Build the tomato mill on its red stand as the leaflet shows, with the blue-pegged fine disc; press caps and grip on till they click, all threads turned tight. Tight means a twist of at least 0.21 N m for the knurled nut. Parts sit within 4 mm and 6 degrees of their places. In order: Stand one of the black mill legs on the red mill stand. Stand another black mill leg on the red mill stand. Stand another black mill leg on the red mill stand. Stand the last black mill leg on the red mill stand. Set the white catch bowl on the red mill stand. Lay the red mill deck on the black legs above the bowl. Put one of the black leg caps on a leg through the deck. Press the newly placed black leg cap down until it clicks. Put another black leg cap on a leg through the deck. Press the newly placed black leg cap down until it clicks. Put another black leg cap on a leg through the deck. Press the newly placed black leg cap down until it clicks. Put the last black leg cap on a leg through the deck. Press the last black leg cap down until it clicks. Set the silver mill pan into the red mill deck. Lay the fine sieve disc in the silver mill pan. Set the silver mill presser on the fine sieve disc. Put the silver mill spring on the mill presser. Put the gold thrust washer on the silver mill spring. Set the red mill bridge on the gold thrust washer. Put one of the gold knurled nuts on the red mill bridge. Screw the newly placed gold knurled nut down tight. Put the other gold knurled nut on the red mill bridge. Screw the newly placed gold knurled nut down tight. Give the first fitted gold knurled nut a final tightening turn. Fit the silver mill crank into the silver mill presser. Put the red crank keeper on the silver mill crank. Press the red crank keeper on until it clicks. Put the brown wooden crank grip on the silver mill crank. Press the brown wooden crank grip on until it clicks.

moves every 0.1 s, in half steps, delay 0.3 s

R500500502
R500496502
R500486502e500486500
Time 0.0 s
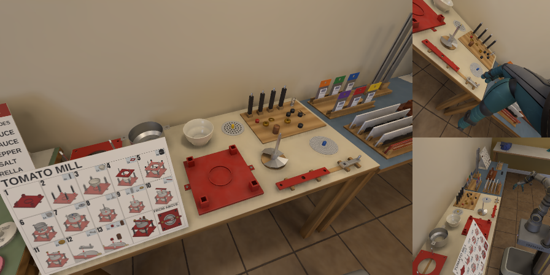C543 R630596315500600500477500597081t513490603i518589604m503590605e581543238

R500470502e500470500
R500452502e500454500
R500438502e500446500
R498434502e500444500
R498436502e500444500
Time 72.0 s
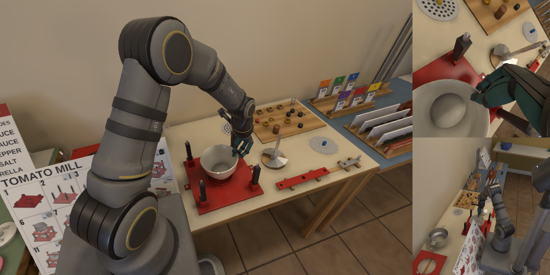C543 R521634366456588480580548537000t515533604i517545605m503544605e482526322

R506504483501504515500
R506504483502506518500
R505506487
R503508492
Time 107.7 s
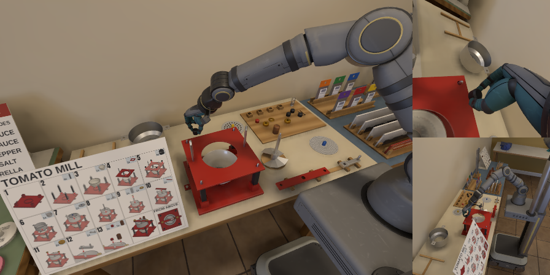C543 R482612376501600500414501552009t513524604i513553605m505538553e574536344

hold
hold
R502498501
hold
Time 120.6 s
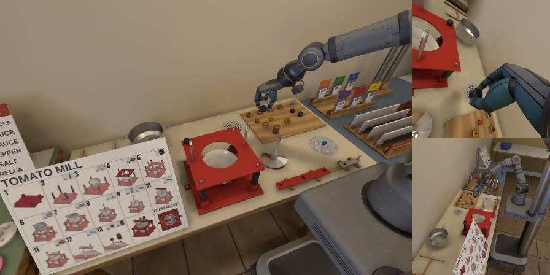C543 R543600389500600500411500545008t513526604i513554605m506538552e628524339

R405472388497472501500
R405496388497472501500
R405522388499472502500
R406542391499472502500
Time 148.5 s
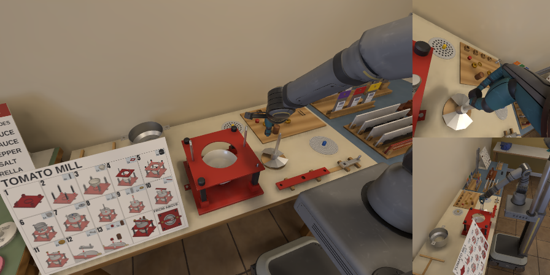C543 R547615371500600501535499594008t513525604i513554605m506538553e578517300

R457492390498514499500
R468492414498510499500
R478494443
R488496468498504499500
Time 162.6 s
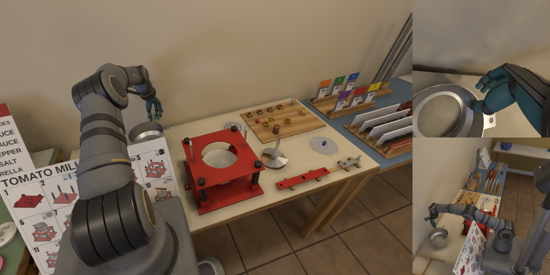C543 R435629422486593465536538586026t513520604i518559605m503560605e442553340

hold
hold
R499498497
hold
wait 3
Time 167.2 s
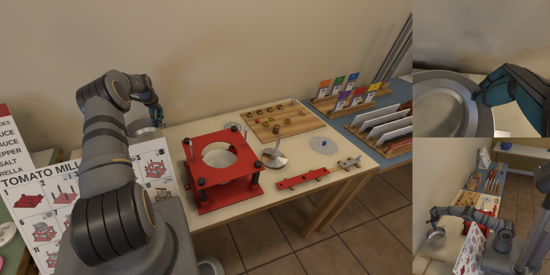C543 R437634422486593466535537586000t514534604i516544602m503544604e442554340

R582396454
R585394451
R587394452
R589394452
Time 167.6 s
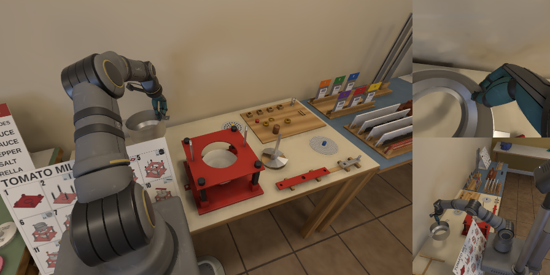C543 R447620416486593466535537586000t514534604i516544602m503543604e446539334

R587394452
R589396451
R592400449
R597406447
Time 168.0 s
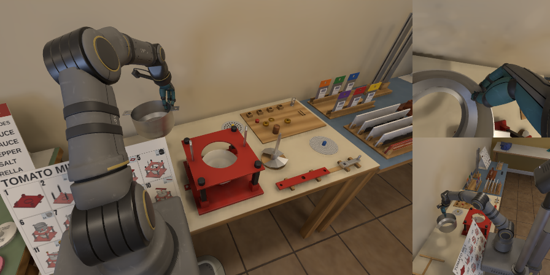C543 R460604408486593466535536586000t514534604i516544602m503543604e451527326

R599410446
R603414443
R603418443
R605422441
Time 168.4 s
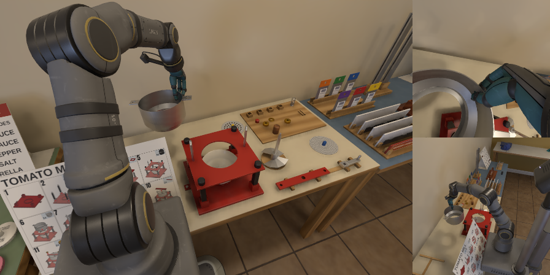C543 R474589400486593466535537586000t514534604i516544602m503543604e457520317

R608434440
R610450439
R605486441
R595524446
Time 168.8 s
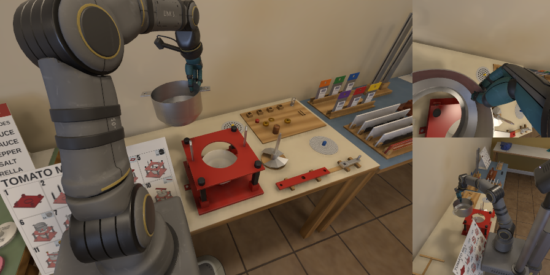C543 R490577390486593466535537586000t514534604i516544602m503543604e462515309

R579566455
R561594466
R545604475
R532600481
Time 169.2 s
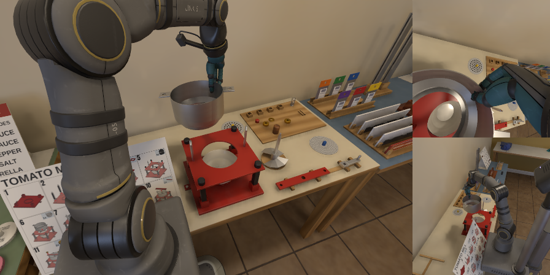C543 R506578381486593466535537586000t514534604i516544602m503543604e466514306

R522584486
R516568491
R511554491
R508540494
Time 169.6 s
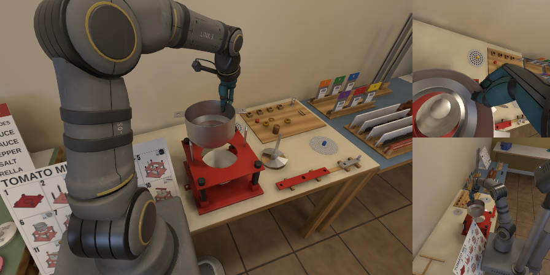C543 R512594377485593466535537586000t514535604i516544602m503542603e468516310

R506524496
R503510499
hold
hold
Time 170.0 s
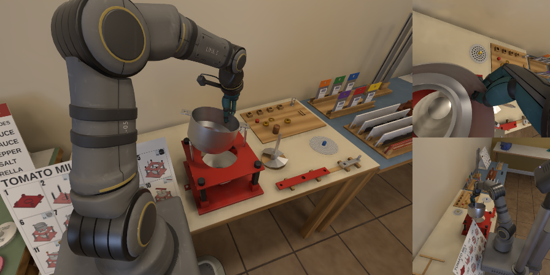C543 R513602376485593465535538586000t514535604i516544602m503542603e470517312

hold
hold
hold
R499500502
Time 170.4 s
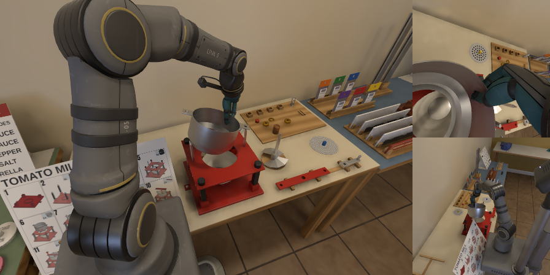C543 R514602376485593465535538586000t514535604i516544602m503542603e470518312

hold
hold
R499500502
hold
hold
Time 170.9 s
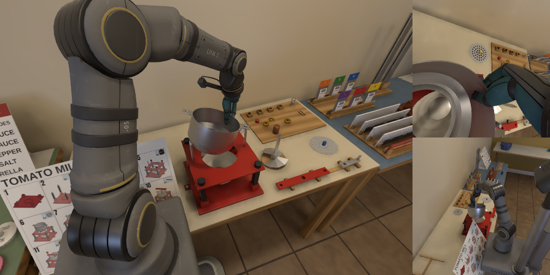C543 R513603376485593465535538586000t514535604i516544602m503542603e470518313

R497498501506492494500
R496496501510486489500
R494496498514480484500
R494496498515478482500
R492496497517478483500
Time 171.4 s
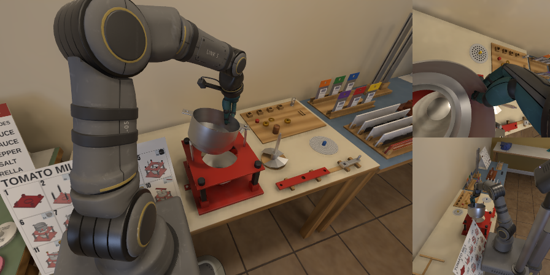C543 R513603376488594467533535587000t514535604i516544602m503542603e469517312

R492496497517478483500
R492496497517478483500
R494496498515478482500
R494496498515478482500
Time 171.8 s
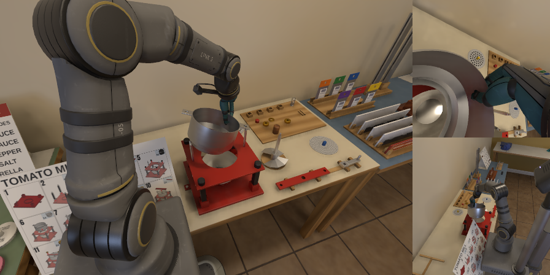C543 R513602376501597474526525593000t515535604i516545602m503542603e468514306

R494496498515478482500
R494498498517478483500
R494498498516480484500
R496498499510484489500
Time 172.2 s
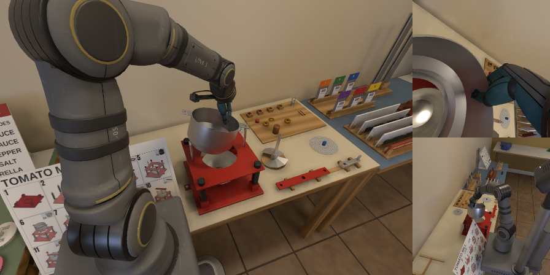C543 R512602376513598483516515598000t516536604i515546603m503542603e468513302

hold
R498498499
hold
hold
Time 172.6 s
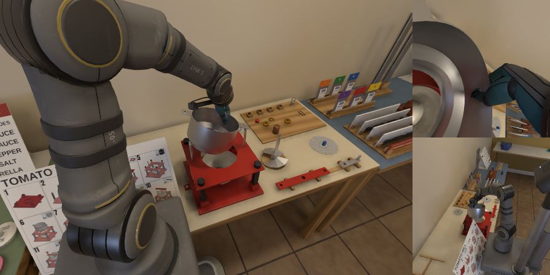C543 R512602376521597491508508599000t516537604i515546603m503542603e468512299

R498500499506492494500
R497500497511486487500
R495500496517480483500
R496498494518478479500
R496498494518478479500
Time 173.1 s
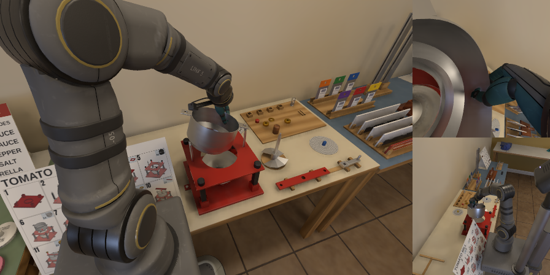C543 R512602376522597493505506600000t517537604i515547603m503542603e468512297

R496500492516476478500
R496500492516476478500
R496500492516478478500
R499496496515482480500
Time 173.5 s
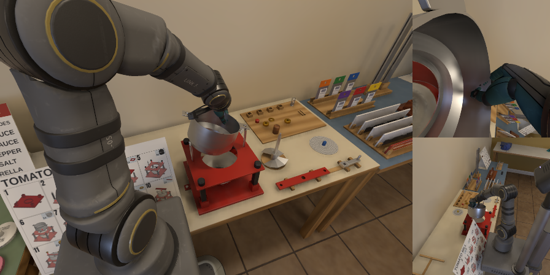C543 R512602376532595504494497600000t518537604i515547603m503542604e468511294

R503498499512486483500
R503500499509488486500
R500500500506490489500e492500504
R500498500505492491500
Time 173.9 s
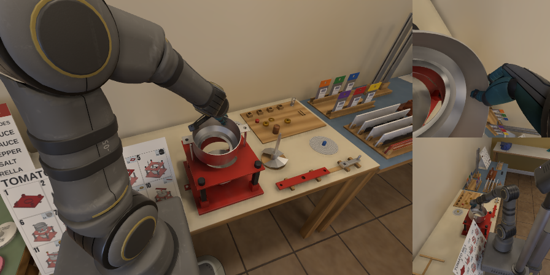C543 R511602375541590516482491598000t518537604i515546603m504540602e468510292

R499498502505494493500
hold
hold
hold
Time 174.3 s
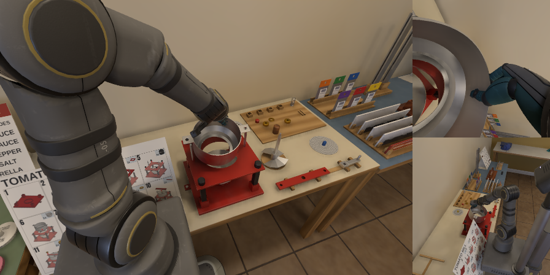C543 R511602375545587521476489597000t519537604i515546603m504539602e467510292

Rm500506503
Rm500511504
R499500502498498499500m501514505
R501500504492498497500m500506502
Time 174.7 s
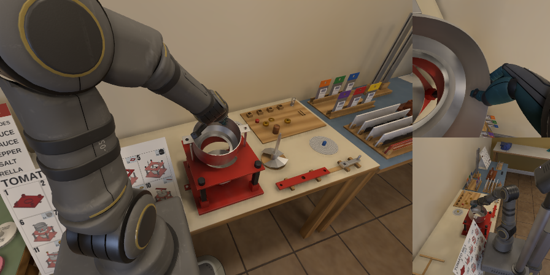C543 R511602375546586522475488596000t519537604i515546603m504539602e467510292

R501502504487496495500m500497499
R502502507483496494500m500493498e494502513
R502502507481496493500
R502502507481496493500
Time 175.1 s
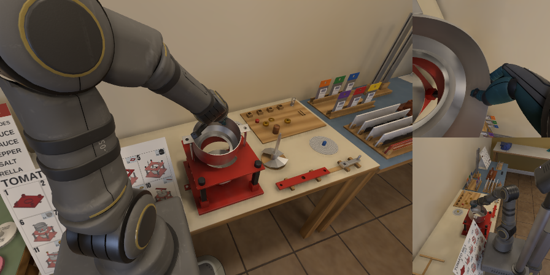C543 R511602375546586521475490596000t519538603i515546603m504551606e467510292

R504502506479496493500
R504502506480496491500
R504502508482496492500
R504502508482496492500
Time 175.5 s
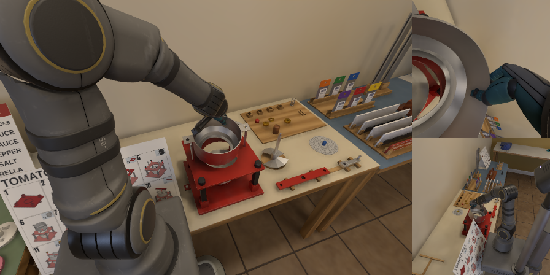C543 R512603376548587513472501596000t519538603i515546603m504545604e466511295

R504502506483498494500
R503506503
R501510503
R502514501
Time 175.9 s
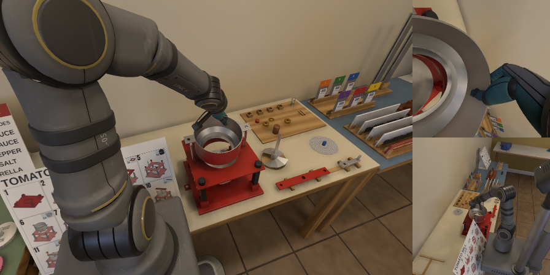C543 R512603376551586506470512595000t519538603i515546603m504545604e465511298

R502514501
R502514501
R499514502
R500514500
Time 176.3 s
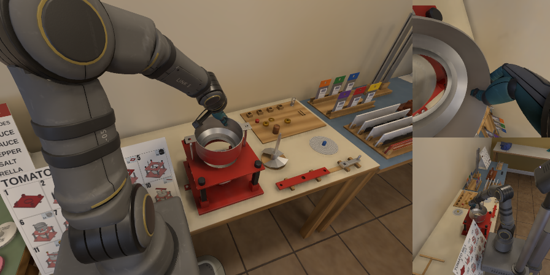C543 R513604376552585502470516594000t519538603i515546603m504545604e464512299

R500518500
R500522500
R500526500
R502530501
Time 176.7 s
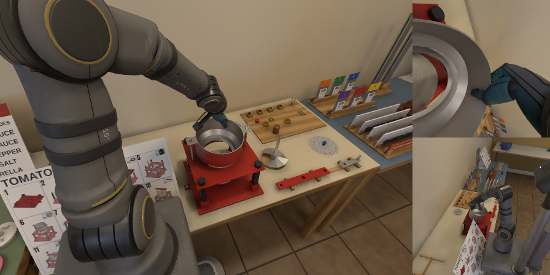C543 R513606376552585502470516594000t520539603i515546603m504545604e465512300

R502530501
R499528502
R499524502t497520489
hold
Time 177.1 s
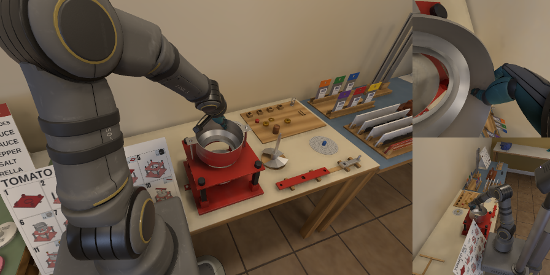C543 R513609376552585503470515594000t520540602i515547603m504545604e466512302

hold
hold
hold
hold
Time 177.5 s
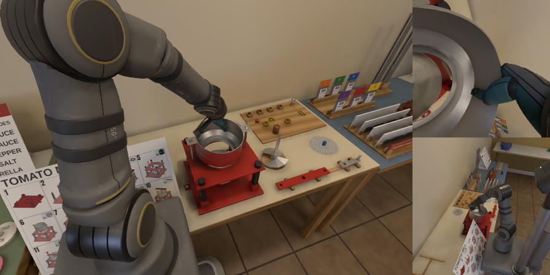C543 R513611376552585503470515594000t519540602i515547603m504545604e467513303

R499500502
R499488502
R499478502
R501472503
R500474500
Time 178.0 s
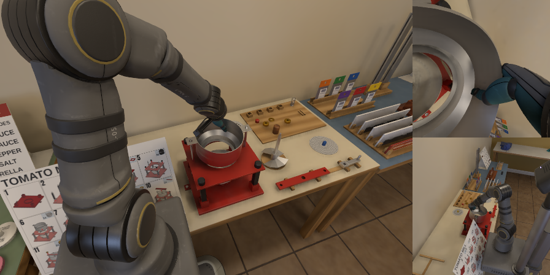C543 R513611376552585503470515594000t520540602i515547603m504545604e467513302

R500484500
hold
hold
hold
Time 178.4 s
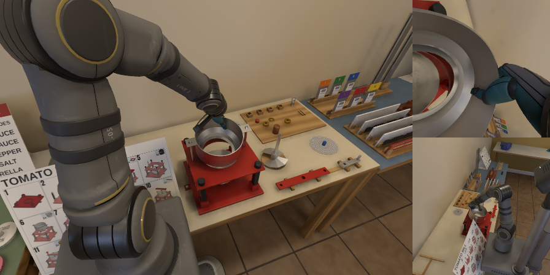C543 R513607377552585502470516594000t521541602i515547603m504545604e465512301

hold
R498500499494498498500
R500500500489498496500
R500500500483498494500
R501498498481498493500e481506519
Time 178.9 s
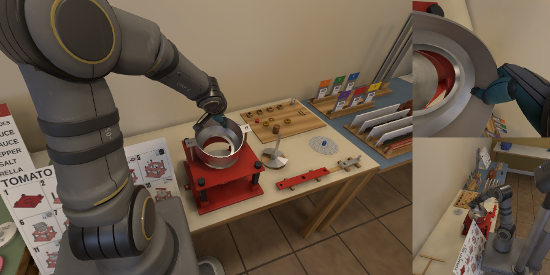C543 R513607377552585502470516594000t521541602i515547603m504545604e465512301

R501498498481500493500
R503498499481500493500
R501498498481500493500
R501498498479498493500
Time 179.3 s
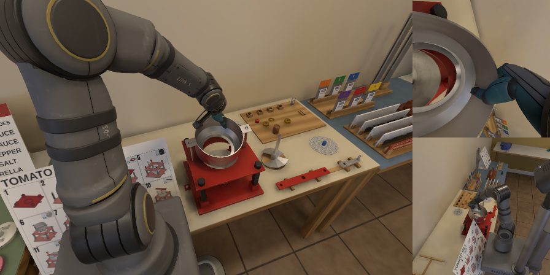C543 R513607376554584496469524592000t521541602i515547603m504545604e462513304

R501498496479498493500
R503498497481498493500
R503500497487500495500
R501504496
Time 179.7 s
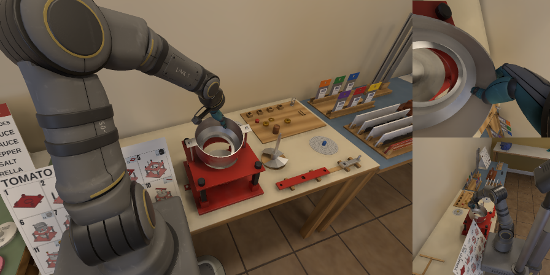C543 R513607376557581488470535589000t522542602i515548603m504545604e458514307

R501508498
R498512499
R497514501
R497514501
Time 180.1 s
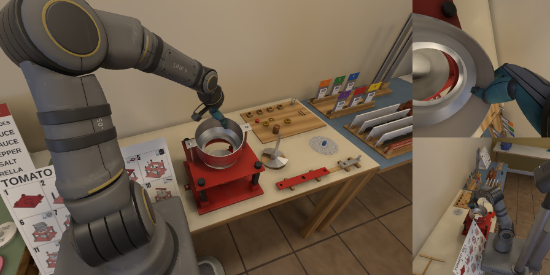C543 R513607376559579483470541586000t522542602i515548603m504545604e457516310

R498514499
R498516499
R498520499
R500524500
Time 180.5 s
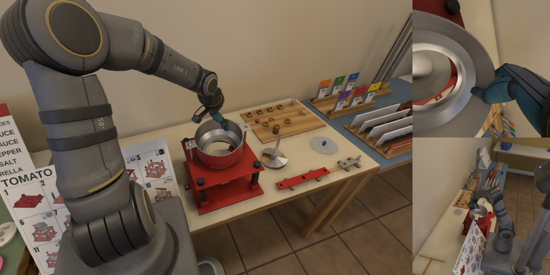C543 R513609376559579482470541586000t522541602i515547603m504545604e457516311

R500524500
R500528500
R501530498
R501530498
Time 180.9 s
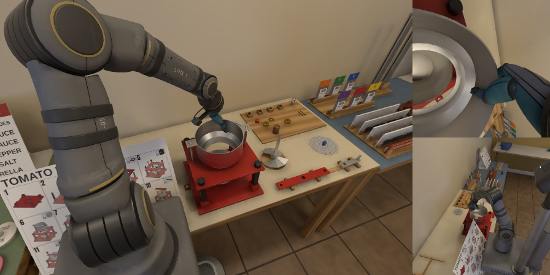C543 R513611376559579483471541586000t521540602i515546603m504544604e457517312

R499526497
hold
hold
hold
